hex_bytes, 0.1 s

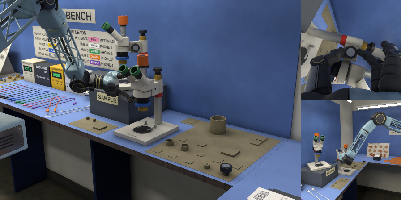R -41 401 1540, 99 12 2, 12 -98 18, 34, tips 0 -30 175, 30 95 176, 0 27 178, -30 94 177. Base. Camera 599, 0 29 96, 100 2 0

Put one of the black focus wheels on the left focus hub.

800800800800800800C5680080080080080080080080E801800800800800800800
